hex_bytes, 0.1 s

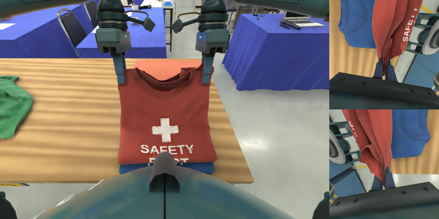R 117 226 324, 2 94 -33, -1 33 94, 8. L -121 223 319, 0 94 -33, -1 -33 -94, 8. Base. Head 0 48. Camera 1225, 0 74 67, 100 0 0

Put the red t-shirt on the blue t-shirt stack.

7F88498238197FE7F9ED17F67BC8227D481D806EE7800800800800800
